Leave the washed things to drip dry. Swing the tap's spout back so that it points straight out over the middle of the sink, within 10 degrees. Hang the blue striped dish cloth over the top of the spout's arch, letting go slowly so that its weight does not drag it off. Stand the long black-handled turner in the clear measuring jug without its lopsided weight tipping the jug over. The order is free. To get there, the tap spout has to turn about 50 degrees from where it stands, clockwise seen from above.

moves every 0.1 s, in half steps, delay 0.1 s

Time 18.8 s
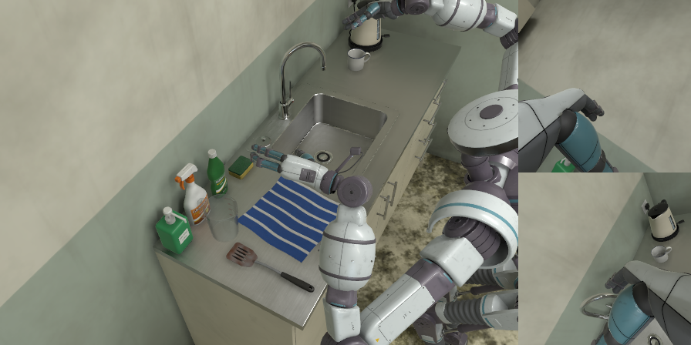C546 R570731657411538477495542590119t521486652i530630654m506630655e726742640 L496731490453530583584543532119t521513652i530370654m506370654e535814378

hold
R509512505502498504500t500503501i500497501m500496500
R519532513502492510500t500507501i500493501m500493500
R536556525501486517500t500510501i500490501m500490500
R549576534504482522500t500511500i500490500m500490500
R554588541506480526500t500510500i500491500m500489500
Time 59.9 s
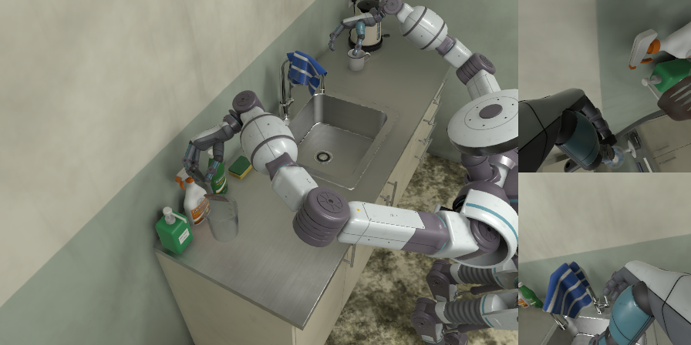C546 R567768674461568438415500553081t521507653i530608654m506608654e700791652 L436752489481540411598500479014t521464654i529430655m506428654e520730430

L502500499501500502500
hold
L500506500
L500524496
L502542495503500501500t505471491i500518493m500507497
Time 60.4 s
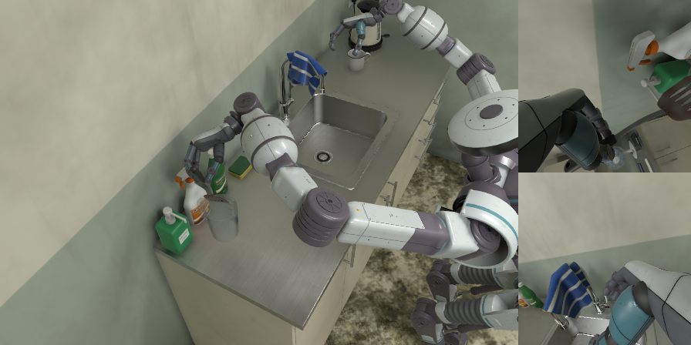C546 R567768674461568438415500553081t521507653i530608654m506608654e700791653 L436753489480540411598501479014t521464654i529430655m506428654e520731429

L501558497
L500568500502500499500
L501572502504500498500
L501570502e494514501
L501568502504498498500e498502505
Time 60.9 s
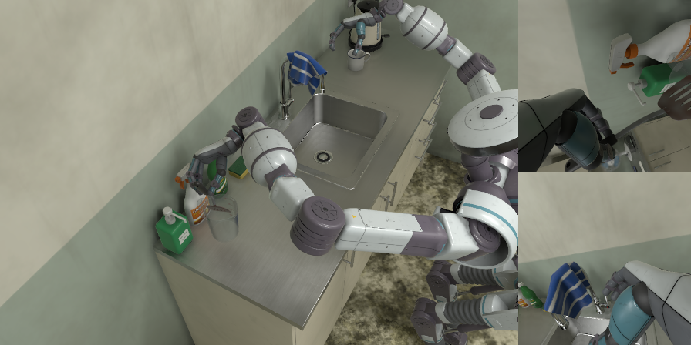C546 R567768674461568438415500553081t521507653i530608654m506608654e700791652 L437768489480542412598502479014t522463654i531430655m506428654e518737427

L501564502e497508504
L500558500504500500500
L499552498506500499500
L498544496508500498500
L500542496508500498500
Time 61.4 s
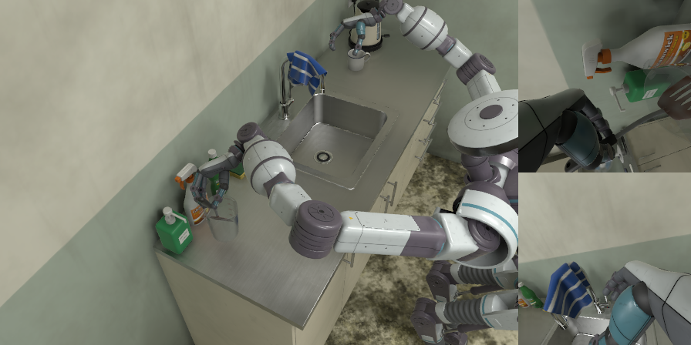C546 R566768674461568438415500553081t521507653i530608654m506608654e700791653 L437786489481546413598502480014t522463654i531430655m506428654e516741427

L499536494508500498500
L499532494505500497500
L499526494505500497500
L499520494506500499500
hold
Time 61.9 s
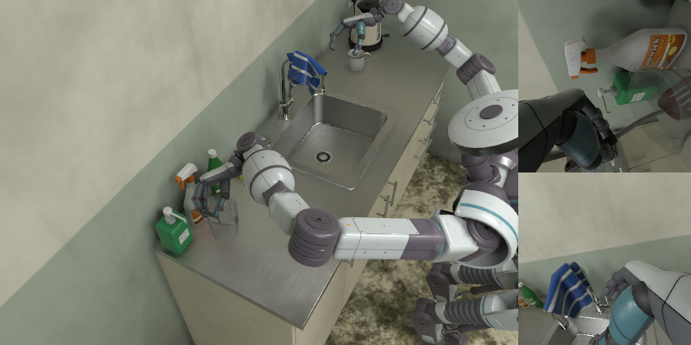C546 R567768674461568438415500553081t521507653i530608654m506608654e700791653 L436795487482551416598501480014t522463654i531430655m506428654e516745424

hold
hold
hold
L499500503t503480494i498513495m500505498
L499498503t501494499i499504499m500502500
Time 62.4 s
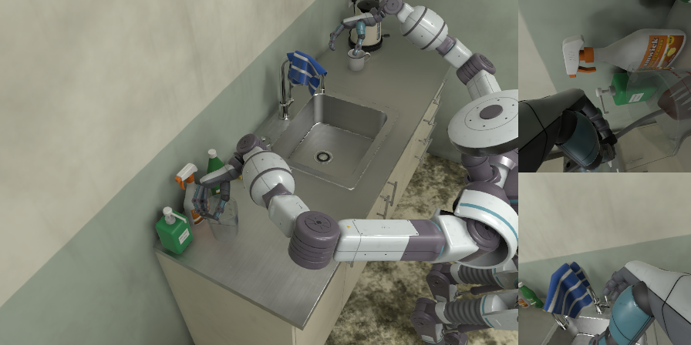C546 R567768674461568438415500553081t521507653i530608654m506608654e700791653 L436795487482552417598502480014t522463654i531430655m506428654e516745423

L502498504t500501500i501500500m500499500
L503496505i501500500
L505488520i500499500
L510476535t500500499m500499500
L518466544t500503500i500497500m500496500
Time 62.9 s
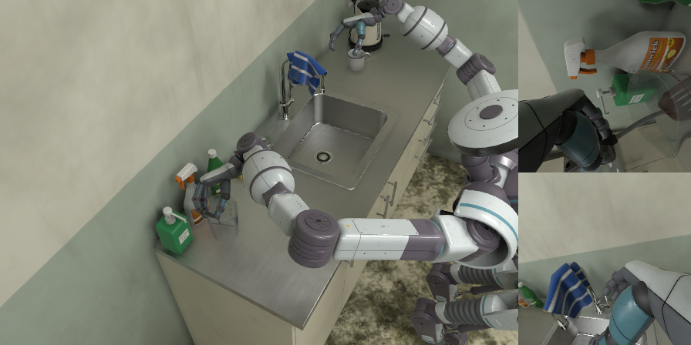C546 R567768674461568438415500553081t521507653i530608654m506608654e700791653 L437794490482552417598502480018t522466654i531428656m506427655e515744427

L528460540t500505499i500489499m500492499
L545452525t499507500i499485499m500490500
L559446508t499507499i499487499m500489500
L571444491t499508500i499490500m500490501
L574448483t500509500i500491500m500490500
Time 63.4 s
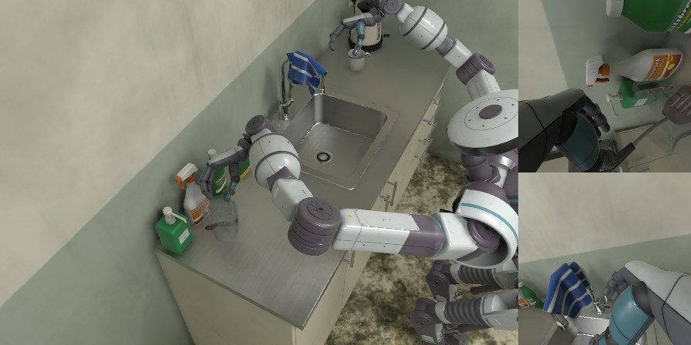C546 R567768674461568438415500553081t521507653i530608654m506608654e700791653 L448782497481552417598502479040t521474653i530413655m506414654e518737427

L560460483t500510500i500490500m500489500
L541474488t500511500i500490500m500489500
L519488493t500511500i500490500m500489500
Lt500511500i500490500m500490500
Lt500506500m500493500
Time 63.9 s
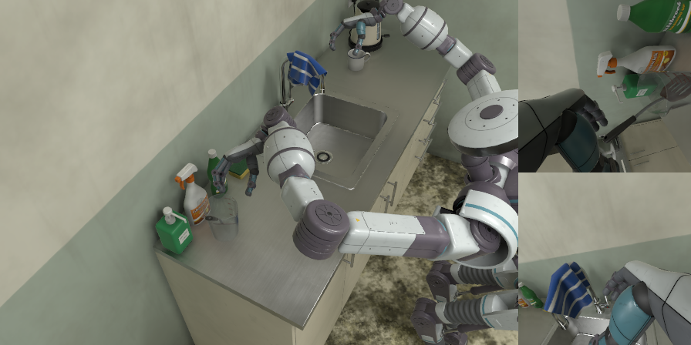C546 R567768674461568438415500553081t521507653i530608654m506608654e700791653 L460774494481552417598502479069t521488653i530399655m506399655e520734423

Lt500502500
Lt500499500
hold
L500500500
hold
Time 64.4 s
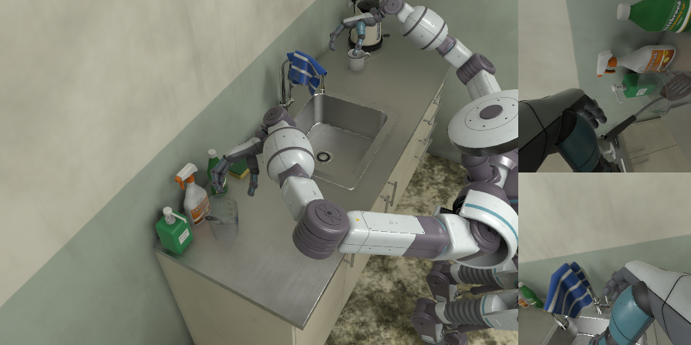C546 R567768674461568438415500553081t521507653i530608654m506608654e700791653 L460774494482552417598502480080t521493653i530392655m506392655e520734423

hold
hold
hold
hold
hold
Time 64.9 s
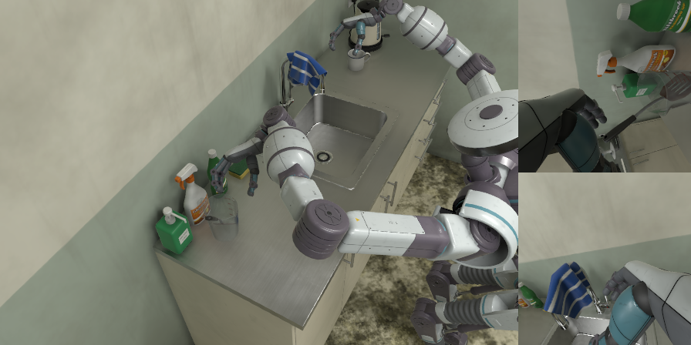C546 R567768674461568438415500553081t521507653i530608654m506608654e700791653 L460774494482552417598502480080t521493653i530392655m506392655e520734423

done
